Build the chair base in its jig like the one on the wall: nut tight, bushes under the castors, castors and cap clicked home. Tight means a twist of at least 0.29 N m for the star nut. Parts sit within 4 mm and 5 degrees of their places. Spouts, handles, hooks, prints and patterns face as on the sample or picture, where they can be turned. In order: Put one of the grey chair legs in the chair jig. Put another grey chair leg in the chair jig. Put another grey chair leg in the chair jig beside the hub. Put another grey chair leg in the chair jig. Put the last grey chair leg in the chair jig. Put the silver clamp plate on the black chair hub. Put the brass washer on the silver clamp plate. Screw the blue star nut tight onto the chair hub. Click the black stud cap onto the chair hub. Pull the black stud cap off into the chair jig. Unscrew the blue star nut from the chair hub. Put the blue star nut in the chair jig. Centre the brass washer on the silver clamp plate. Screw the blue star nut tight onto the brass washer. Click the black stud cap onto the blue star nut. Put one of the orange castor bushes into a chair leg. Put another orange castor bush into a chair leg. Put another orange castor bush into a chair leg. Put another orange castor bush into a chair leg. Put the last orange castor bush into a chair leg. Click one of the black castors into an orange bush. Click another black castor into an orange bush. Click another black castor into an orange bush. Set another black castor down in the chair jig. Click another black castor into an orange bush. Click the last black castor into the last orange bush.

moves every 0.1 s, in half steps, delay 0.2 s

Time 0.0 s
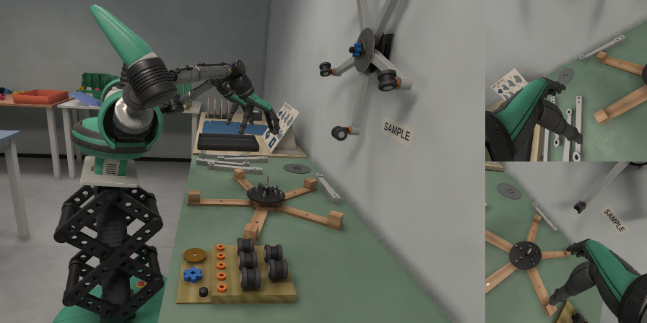C518 R516564533501600499594500535096t515488623i521606624m504606625r487607622l472604602e448521451 L502579633500600500406499466096t515512623i521394624m504394625r488393622l472396602e417568672

hold
R499500498
R502500493500502500500
R506498484500504500500
R509496474501506498500e488508489
R513496465501506498500e483510484
R514498456503508497500e480516481
R516500447504510499500e479522477
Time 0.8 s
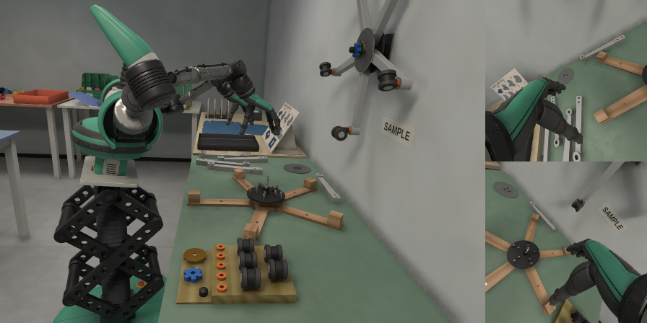C518 R517563530501600500595499533096t515488623i521606624m504606625r487607622l472604602e447522450 L502579633499600500406499466096t515512623i521394624m504394625r488393622l472396602e417568672

R515504444504512499500e478528475
R516508441504512499500e480534475
R515512444504510501500e484540475
R514516448506508500500e485542477
R512522455506506500500e487546479
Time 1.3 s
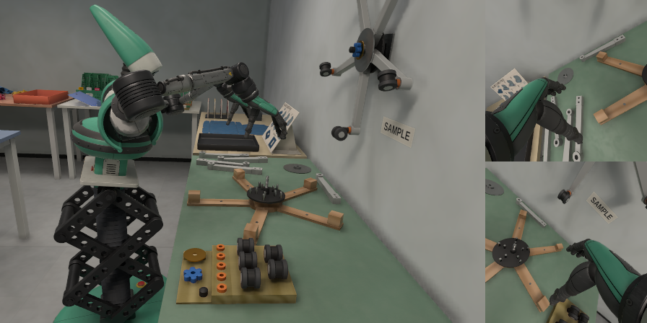C518 R521564517503600503597496524096t515488623i521606624m504606625r487607622l472604602e442529444 L502579633500600500406499466096t515512623i521394624m504394625r488393622l472396602e417568672

R510528464505504503500e494550481
R509532472505500503500e502554487
R510536485505498503500e508552491
R510536497503494503500e515552495
R509534510501492504500e523548500
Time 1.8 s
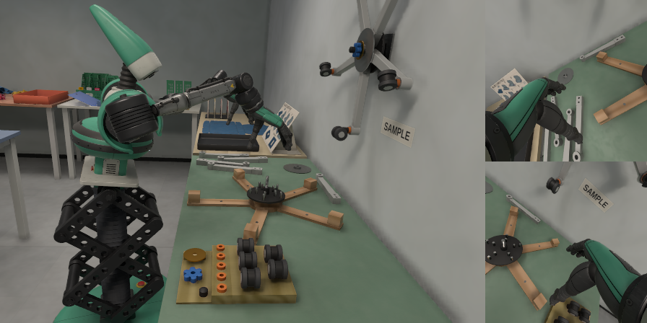C518 R524569506502600509598497519096t515488623i521606624m504606625r487607622l472604602e439541439 L502579633500600500406499466096t515512623i521394624m504394625r488393622l472396602e417568672

R508532521501490502500e526542503
R507530529498488501500e531536506
R506526534496486501500e532530511
R506522536496486499500
R504518536494486500500
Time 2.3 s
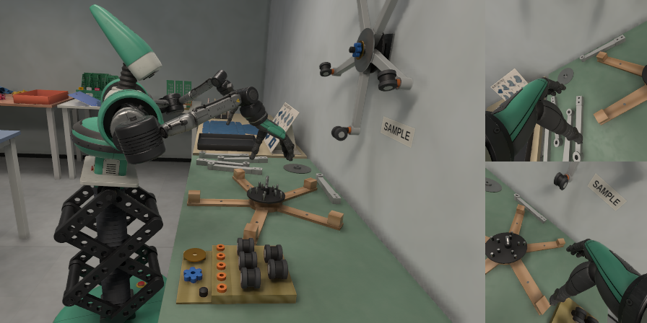C518 R527579508499599511597498526096t515488623i521606624m504606625r487607622l472604602e445553439 L502579633500600500406499466096t515512623i521394624m504394625r488393622l472396602e417568672

R504514534493486498500e531514514
R503510532493486498500e529508514
R504506528493488496500e525502514
R501506525491490496500e520494513 Le501500502
R501504518493492498500e517490509
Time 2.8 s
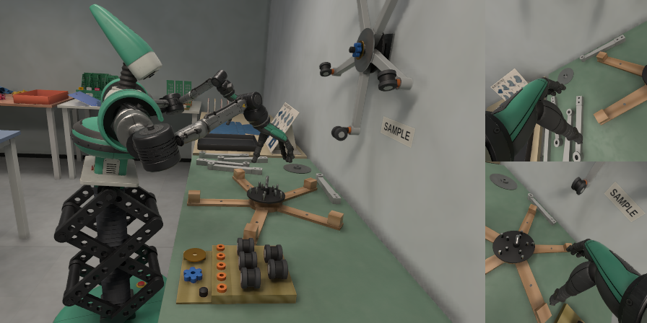C518 R528583517498600506593499538096t515488623i521606624m504606625r487607622l472604602e453557443 L502579633500600500406500466096t515512623i521394624m504394625r488393622l472396602e417568672

R502500514495494497500
R501498510496496499500
hold
hold
R500500500
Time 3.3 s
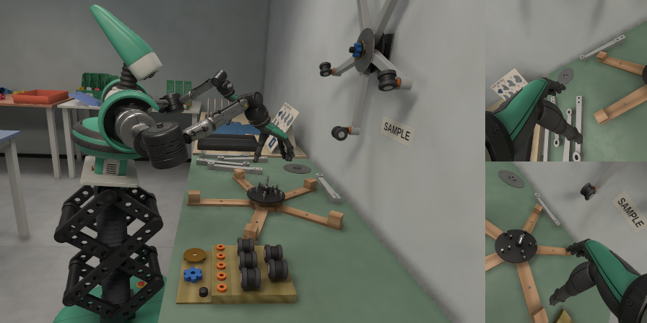C518 R529584521500600500590500544096t515488623i521606624m504606625r487607622l472604602e457556445 L502579633499600500406499466096t515512623i521394624m504394625r488393622l472396602e417568672

hold
hold
R500504500 L500502500e505514496
R501518502e502524501 L500518500e514546490
R501538502e507548502 L502540499e523580485
R502554501e506562500 L502554501499500502500e525596484
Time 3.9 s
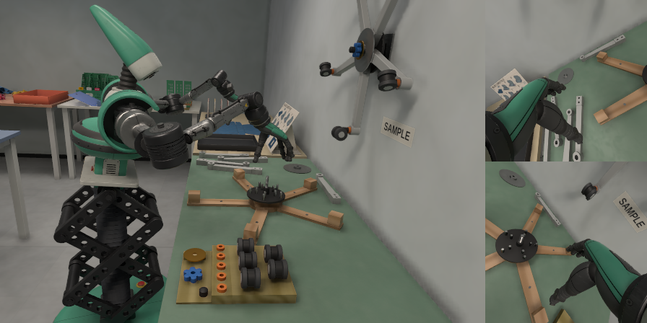C518 R529585521500600500590500544096t515488623i521606624m504606625r487607622l472604602e457556445 L502580633500600500406500466096t515512623i521394624m504394625r488393622l472396602e417568672

R504554499501500502500e506562498 L502554501e527594484
R500542500e504556499 L500544500e527586486
R495526497e506554500 L496528499502500499500e531576485
R495506497501500498500e504538499 L494506500e527552484
Le516522489
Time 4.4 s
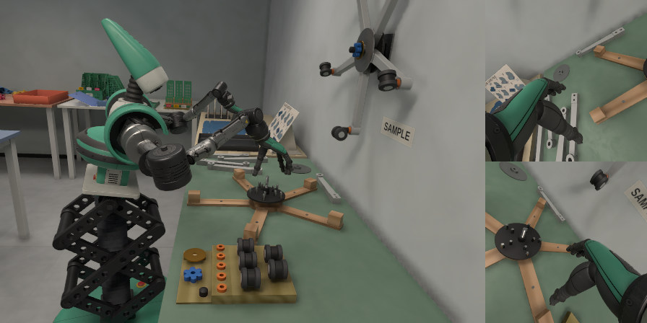C518 R529597522499600500590501544096t515488623i521606624m504606625r487607622l472604602e459570445 L502593633499600499406498466096t515512623i521394624m504394625r488393622l472396602e423590668

hold
L498500499
L500502500500500500500
L501504502500498500500t500498501i500502501m500503500r500503500l500502501
L497508511500494500500t500492501i500508501m500508500r500508500l500506503e487494512
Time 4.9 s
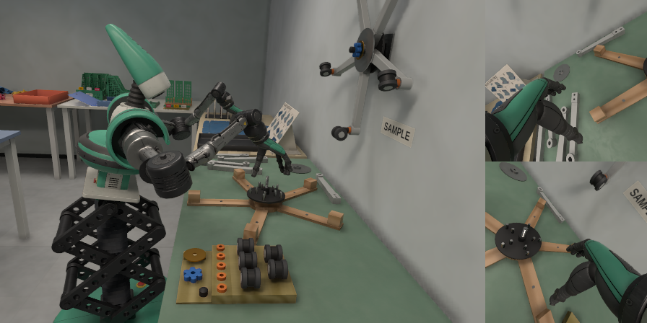C518 R529597521500600500590500544096t515488623i521606624m504606625r487607622l472604602e459575445 L502592633499600500406499466096t515512623i521394624m504394625r488393622l472396602e427597666

L493512527500488500500t500489501i500511501m500512500r500512500l500508504e472484527
L488522551499478498500t500487500i500513500m500512500r500512500e455476540
L483534572500468500500t500488500i500511500m500512500r500512500l500505502e447488539
L481540583500462500500t500488500i500511500m500512500r500512500l501507503e448502530
L481540585500460500500t500486500i500512500m500512500r500512500l501512503
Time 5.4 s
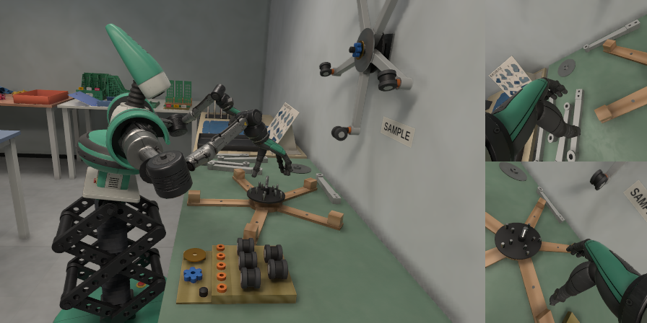C518 R529597521500600500590500544096t515488623i521606624m504606625r487607622l472604602e459575445 L501595638500600500409500458079t515500624i521407626m504406625r488406622l472403606e422594670

L481540583500460500500t500497500i500500499m499500500r500505500
L481540583500460500500t501484498i500507499m500503499r500504500l500509500
L481540583500460500500t499500500i500503500m500503500l499500500
L481538583502460499500t499498500i500505500r500504500l499503500
L480538581502460499500m500504501l500503500
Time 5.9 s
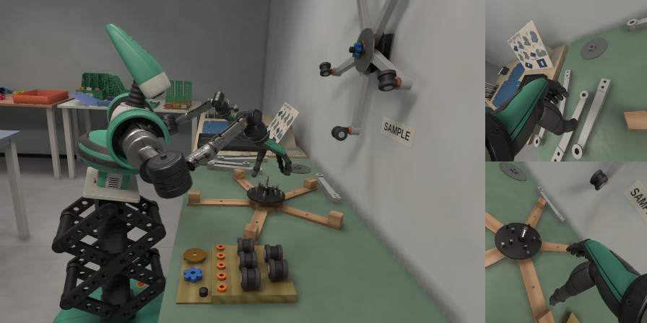C518 R529597521500600500590500544096t515488623i521606624m504606625r487607622l472604602e459575445 L496606662500600499432499427047t516481624i521421625m504418625r488420622l473418609e410596676

L480538581500458500500t502479496i500510499m500504499
L482540580500460500500t501500500i500501500m500502500l500500499e481500506
L482538580500460500500t500505501l500500499e483498505
L480540581502460499500
L481540583502460499500
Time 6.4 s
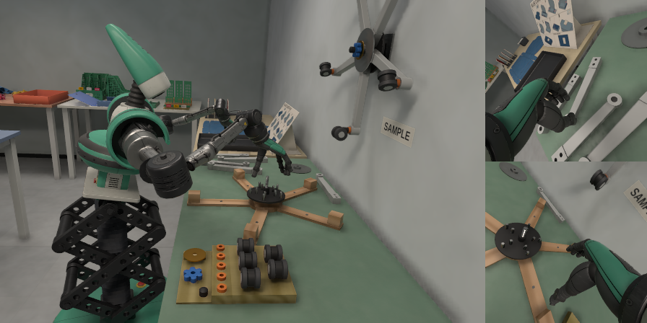C518 R529597521500600500590500544096t515488623i521606624m504606625r487607622l472604602e459575445 L491616683500600499461499408035t516475623i521427625m504424625r488423622l472421609e403597678

L481542585500460500500t500501500l500500501
L481542583500460500500
L482544574500464500500
L485542563502472499500
L489534541502482499500
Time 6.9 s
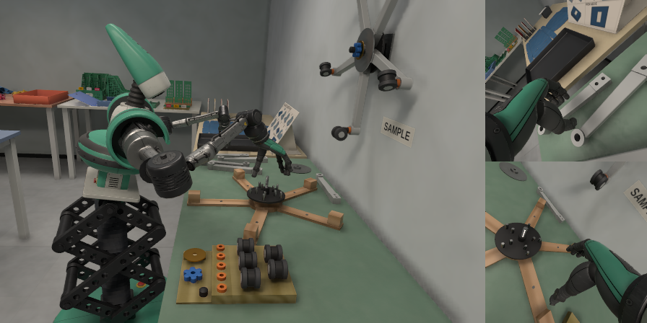C518 R529597521500600500590500544096t515488623i521606624m504606625r487607622l472604602e459575445 L486627704501600499496499400044t515483625i521424625m504423625r488423622l472421609e401599678

L494526521501490502500
L498514507
hold
L500500500502500499500
hold
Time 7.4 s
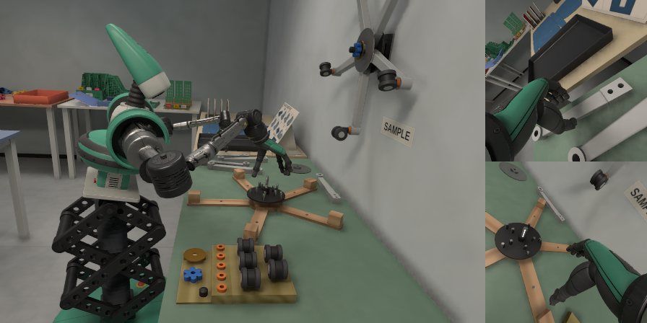C518 R529597521500600500590500544096t515488623i521606624m504606625r487607622l472604602e459575445 L485634712500600499508499400044t515483625i521424625m504423625r488423622l472421610e402600677

hold
hold
L499510498
L499524496
L498540494498502501500
L499546496e493508498
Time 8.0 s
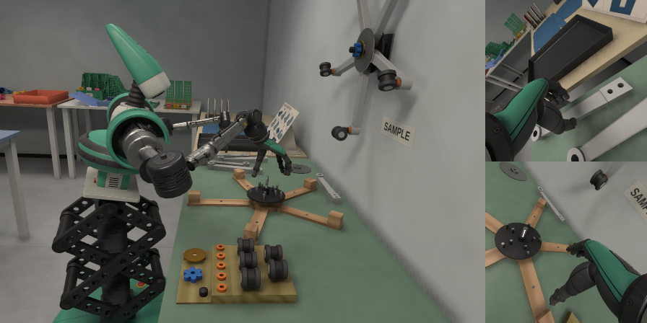C518 R529597521500600500590500544096t515488623i521606624m504606625r487607622l472604602e459575445 L485635712500600500508500400044t515483625i521424625m504423625r488423622l472421610e402600677

L499540498
L499526498
L499514498
hold
hold
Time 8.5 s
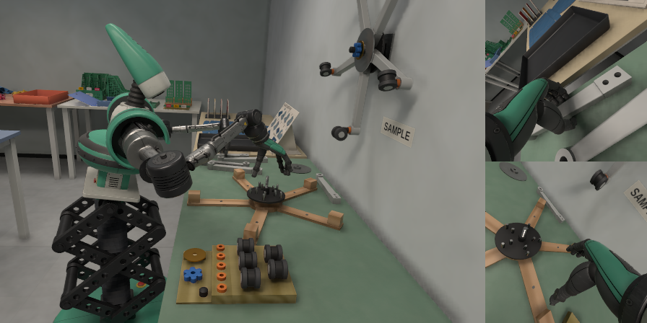C518 R529597521500600500590500544096t515488623i521606624m504606625r487607622l472604602e459575445 L484645711500600499507499400044t515483625i521424625m504423625r488423622l472421610e401603676

hold
Lt500495500i500504501m500505500r500505500l500504500
hold
Lt500495500i500505500m500505500r500505500
Lt500495500i500507500m500505500r500505500l500504500
Lt500495500i500506500m500505500r500505500l500504500
Lt500495500i500506500m500505500r500505500l500504500
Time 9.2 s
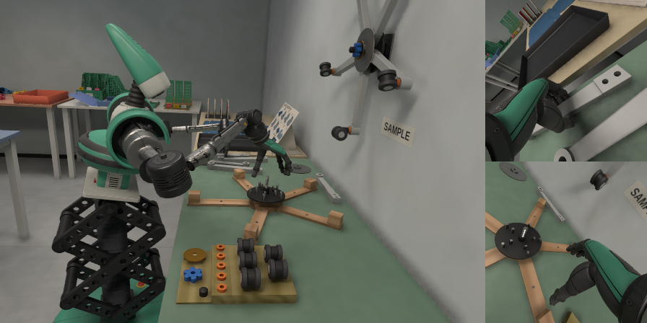C518 R529597521500600500590500544096t515488623i521606624m504606625r487607622l472604602e459575445 L484645711500600499507499400035t515478625i521428626m504428625r488428622l472425610e401603676

Lt500500499i500502500m500505500r500505500l500504500
Lt500495499i500504499m500501499r500506500l500508500
Lt501486497i500508498m500502499r500504500l500508500
Lt502477494i500511497m500503498r500502499
Lt502476493i499511497m500504499r500504499
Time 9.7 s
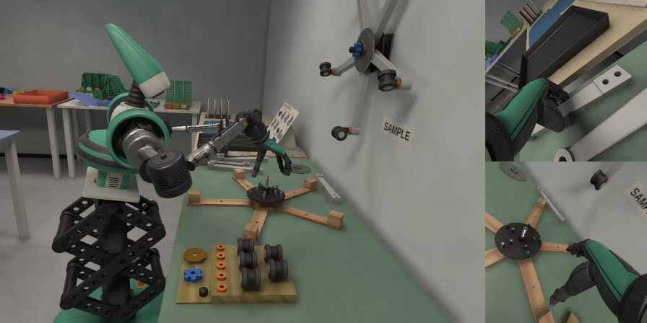C518 R529597521500600500590500544096t515488623i521606624m504606625r487607622l472604602e459575445 L484645711500600499507499400028t515477625i521434626m504434626r488435622l472432610e401603676

Lt502476493i499512496m500505498l501503499
Lt501477493i499513496r500503499
Lr501504499
Ll500501500
hold
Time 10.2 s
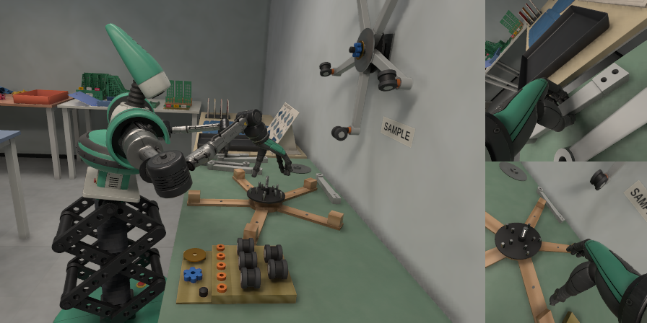C518 R529597521500600500590500544096t515488623i521606624m504606625r487607622l472604602e459575445 L484645711500600499507499400025t516474625i521434626m504434625r487436622l472437609e401603676

L500490500
L500476500
L504452491500502500500
L507428473500508500500
L516420447502516499500
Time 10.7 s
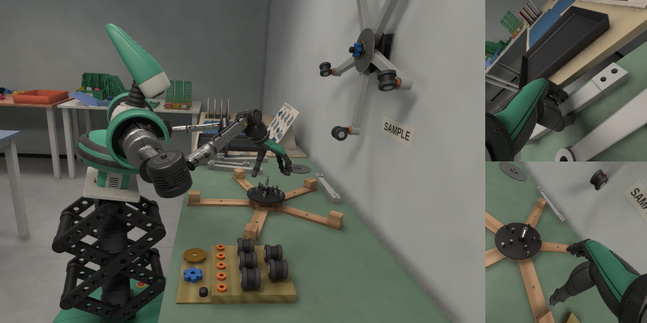C518 R529597521500600500590500544096t515488623i521606624m504606625r487607622l472604602e459575445 L484643711500600499507499400025t516474625i520434626m504434625r488436622l472438609e401603676

L523432422502524499500t499477493
L529454406500530500500
L530472397498534501500e515500495
L532484395498536501500e519504492
L531488393500536500500e524508489
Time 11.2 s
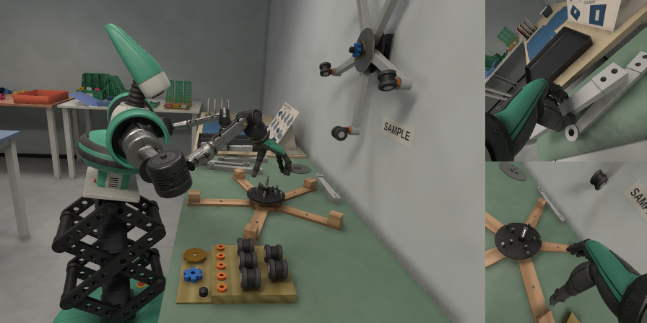C518 R529597521500600500590500544096t515488623i521606624m504606625r487607622l472604602e459575445 L489627696500600500491500400025t516474625i520434626m504434625r488436622l472438609e403600677

L533490392500536500500e529510485
L533490392500536500500e532510482
L533490392498538501500e536508481
L533490392498538501500e537508479
L531492393500536500500e541508476
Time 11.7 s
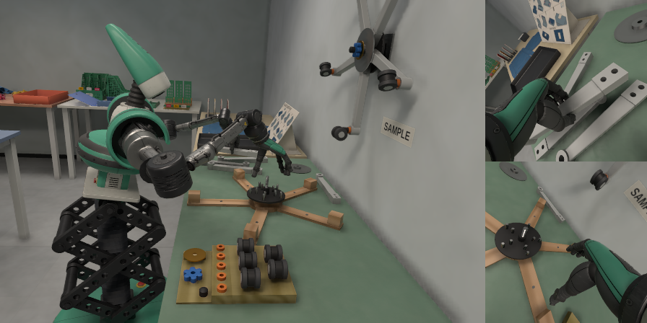C518 R529597521500600500590500544096t515488623i521606624m504606625r487607622l472604602e459575445 L497624669500600500461500408025t516474625i520434626m504434625r488436622l472438609e410602673

L532490395500536500500e542506473
L531490393500536500500t498477493i500513496m501504499l501501500e543504471
L533490392498538501500
L533490392498536499500
L532492395499536498500
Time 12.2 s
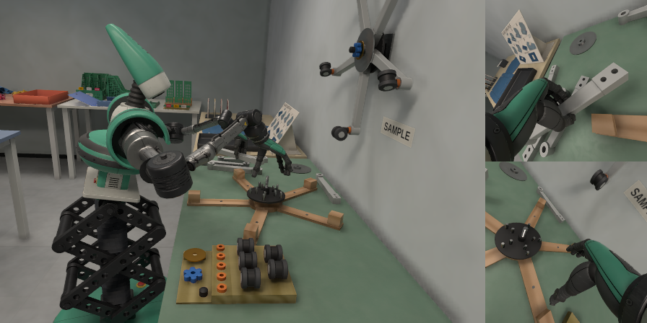C518 R529597521500600500590500544096t515488623i521606624m504606625r487607622l472604602e459575445 L505622641500600500433500426025t516474625i520434626m504434625r488436622l472437609e420604667

L532492395500536500500
L532494395500536500500e546494457
L529496400500532500500e542492458
L525500414499526498500e533496463
L519506436498520499500e523502470
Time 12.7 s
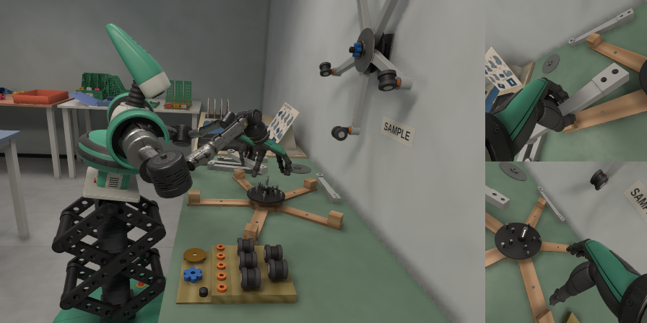C518 R529597521500600500590500544096t515488623i521606624m504606625r487607622l472604602e459575445 L513621614499600500413499451025t516474625i521434626m504434625r488436622l472437610e432604656

L510512464498512499500e510504485
L504510486
L501506496
L500500500500500500500
L498498501t498478493r500505498
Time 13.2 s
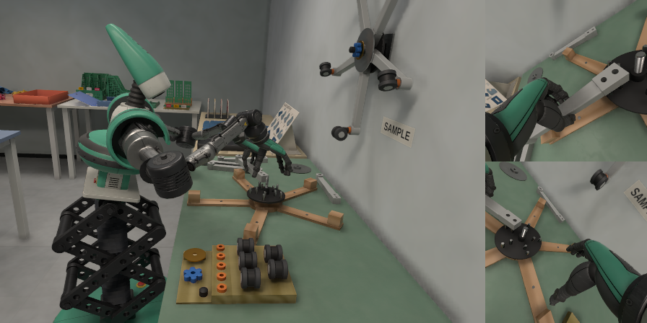C518 R529597521500600500590500544096t515488623i521606624m504606625r487607622l472604602e459575445 L517623600500600499406500465025t516474625i521434626m504434625r488436622l472437610e438604650

hold
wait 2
L498498501502502501500
L498500499
L498500499503504503500
L498502499
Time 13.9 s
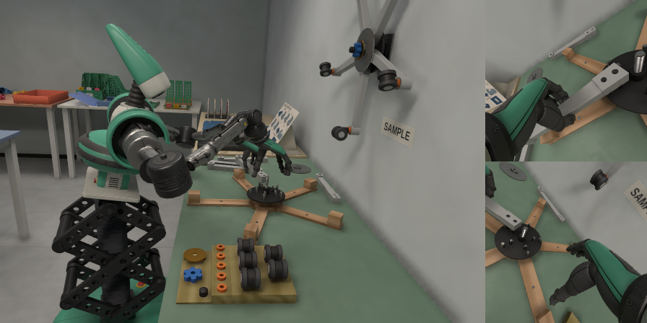C518 R529597521500600500590500544096t515488623i521606624m504606625r487607622l472604602e459575445 L517623600500600499406500465025t516474624i521434626m504434625r487436622l472437610e438604650

L498506499
L498516499
L498524501
L499528502
L500528500
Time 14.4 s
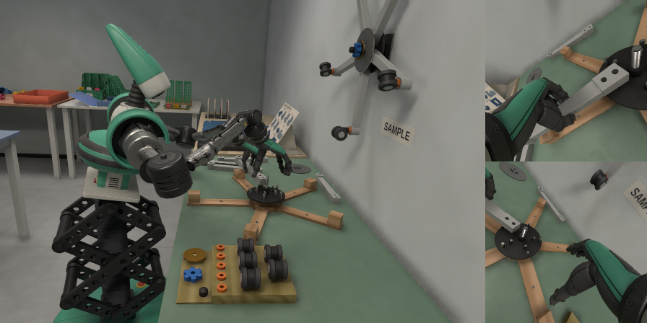C518 R529597521500600500590500544096t515488623i521606624m504606625r487607622l472604602e459575445 L516625599498600501406499467025t516474624i521434626m504434625r487436622l472437610e437604649

L500524500
hold
L498504501
hold
hold
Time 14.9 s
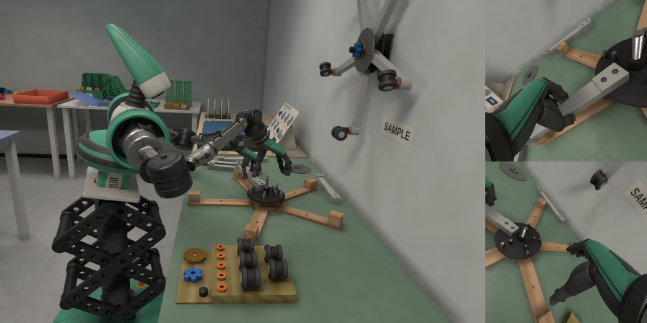C518 R529597521500600500590500544096t515488623i521606624m504606625r487607622l472604602e459575445 L516632600498600501406498467025t516475624i521434626m504434625r487436622l472437610e436607650

Lt498483495i500509497m500503499r500503499l500501500
Lt499494499i500503499m500501500r500501500
Lt500501500i500499500m500499500r500499500l500499500
Lt500501500i500499500m500499500r500499500l500498500
Lt500501500i500498500m500498500r500498500l500497500
Lt500502500i500498500m500497500r500497500l500497500
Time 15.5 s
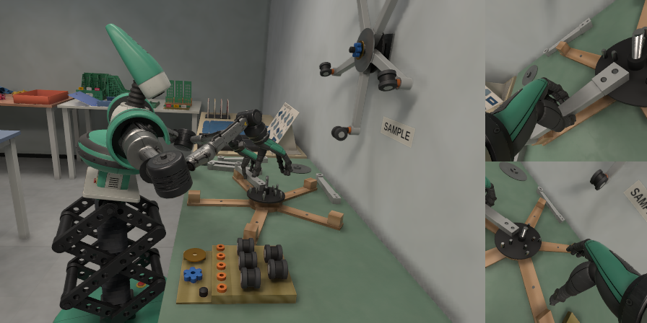C518 R529597521500600500590500544096t515488623i521606624m504606625r487607622l472604602e459575445 L516632600498600501406499467028t516476625i521433626m504434625r487435622l472437610e435607650

Lt500505500i500494500m500494500r500493500l500493500
Lt499507500i500492500m500492500r500489500l500488500
Lt499505500l500488499
Lt500502500
hold
hold
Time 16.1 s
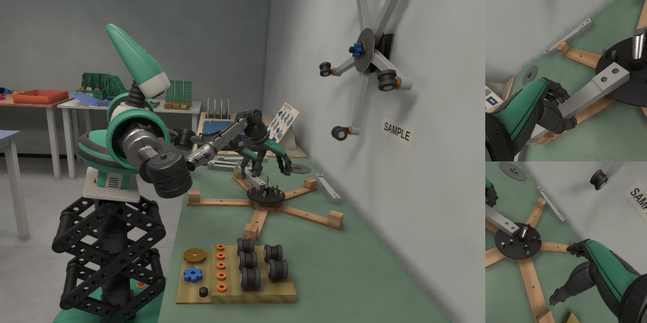C518 R529597521500600500590500544096t515488623i521606624m504606625r487607622l472604602e459575445 L516632600498600501406499467043t515483625i521424626m504425625r487424622l472424610e435607650

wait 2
L500498500
L500486500
L498468507
L491448528500502500500
L485436555
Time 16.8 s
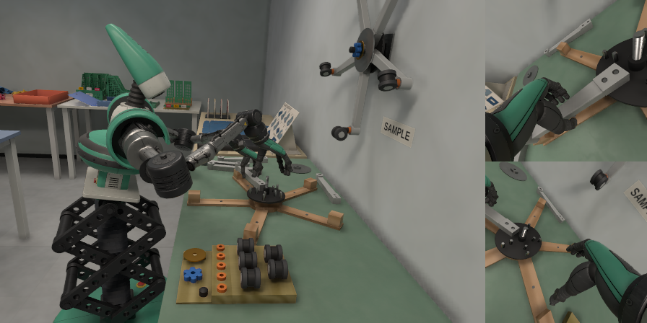C518 R529597521500600500590500544096t515488623i521606624m504606625r487607622l472604602e459575445 L516630600498600501406499467045t515483625i521423626m504424625r487423622l472421609e436607650

L479440579500502500500
L476452595500502500500e459478560
L474464602500502500500e448480563
L472468604500502500500
L465472602500502500500
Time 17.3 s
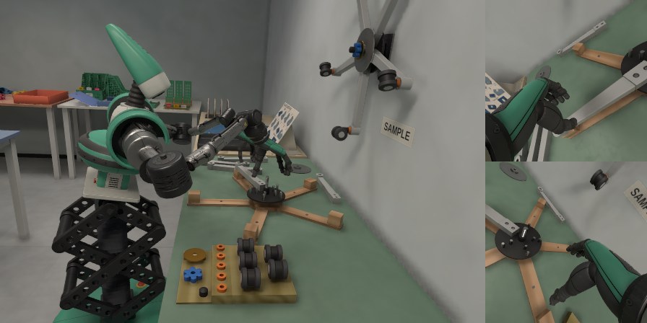C518 R529597521500600500590500544096t515488623i521606624m504606625r487607622l472604602e459575445 L512617617499600501405499469045t515483625i521423626m504424625r487423622l472421609e431602659

L458474600500502500500
L452476598500502500500
L447474595500504500500
L441474590
L438476587498502501500e411470539
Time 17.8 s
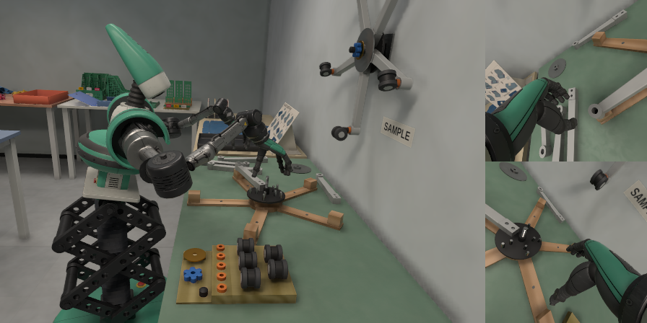C518 R529597521500600500590500544096t515488623i521606624m504606625r487607622l472604602e459575445 L502610643499600501404499470045t515483625i521423626m504424625r487423622l472421609e414599673

L434476586498502501500
L431474585
L429476583500502500500
L426478582
L423478579500502500500
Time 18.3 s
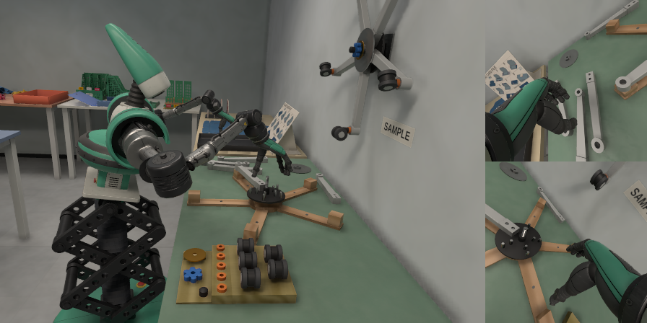C518 R529597521500600500590500544096t515488623i521606624m504606625r487607622l472604602e459575445 L488604663499600500404499472045t515483625i521423626m504424625r487423622l472421609e391591682

L426476574500502500500
L434478565500502500500
L443482554e416386470
L459486539e448424473
L476490526e472464483
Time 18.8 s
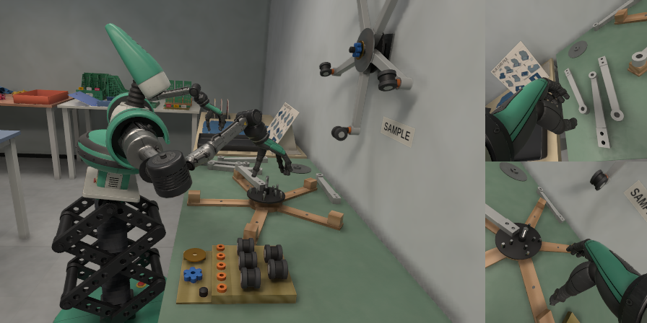C518 R529597521500600500590500544096t515488623i521606624m504606625r487607622l472604602e459575445 L470599683500600500403500474045t515483625i521423626m504424625r487423622l472421609e363569683

L489498514e488486493
Le495494497
L498498501
hold
B500501500
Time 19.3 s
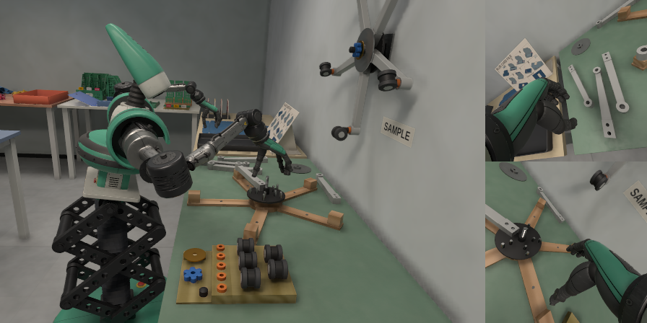C518 R529597521500600500590500544096t515488623i521606624m504606625r487607622l472604602e459575445 L464597689500600500403500474045t515483625i521423626m504424625r487423622l472421609e356558679

B502506500
B507517499
B512531498
B516543498
B519552498
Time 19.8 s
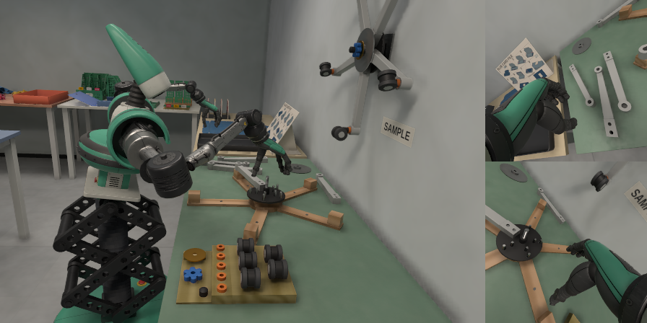C518 R529597523500600501590500544096t515488623i521606624m504606625r487607622l472604602e459575448 L464596690500600500403500474045t515483625i521423626m504424625r487423622l472421609e356558681

B522558498
B524561497
B524561497
B523559497
B520555497
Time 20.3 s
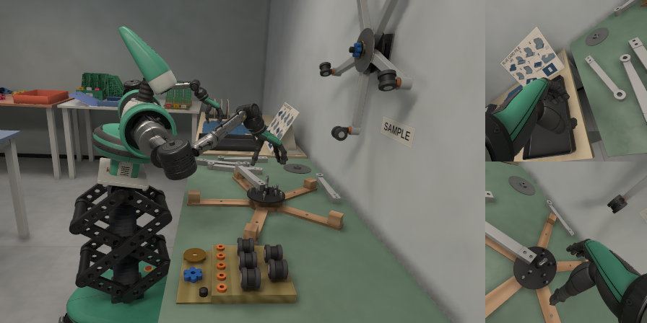C518 R529597554500600500590500543096t515488623i521606624m504606625r487607622l472604602e458575476 L465597722500600500403500475045t515483625i521423626m504424625r487423622l472421609e357558710

B517547498
B513536498
B509523499
B505511499
hold
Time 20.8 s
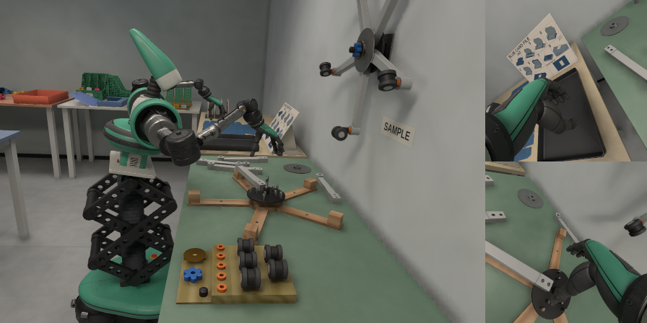C518 R529597579500600500591500542096t515488623i521606624m504606625r487607622l472604602e458575503 L467598747500600499403499476045t515483625i521423626m504424625r487423622l472421609e359558738

hold
hold
hold
hold
hold
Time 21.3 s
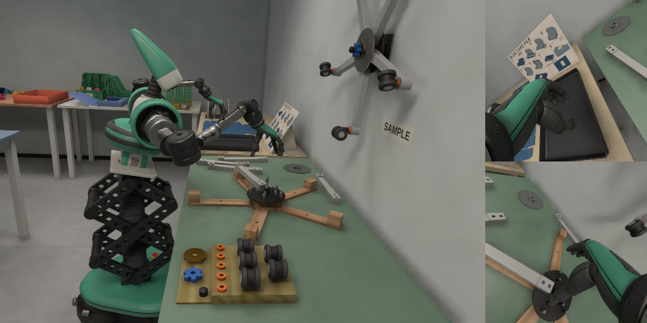C518 R529597580500600500591500542096t515488623i521606624m504606625r487607622l472604602e458575506 L467597749500600500403500476045t515483625i521423626m504424625r487423622l472421609e359558741

hold
hold
R493504512500496500500t500505501i500495501m500495500r500495500l500497502
R486508531502490499500t500510501i500490501m500489500r500489500l500492504
R476518559503478497500t500511501i500488501m500488500r500488500l500491504
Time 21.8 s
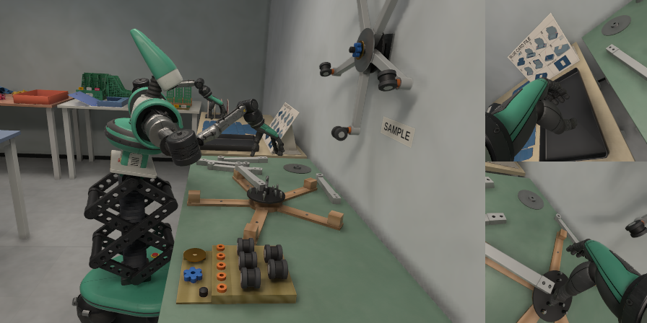C518 R529597580500600500591500542096t515488623i521605624m504606625r487606622l472604602e458575506 L467597749500600500403499476045t515483625i521423626m504424625r487423622l472421609e359558741

R467524580505470496500t500513500i500488500m500488500r500488500l501492504
R459528593505466496500t500512500i500489500m500488500r500488500l501494503
R456530598505464496500t500512500i500489500m500488500r500488500l500490502
R456530600505462494500t500512500i500489500m500488500r500488500l500490502
R458530600507462494500t500507500i500498500m500499500r500495500l500492500
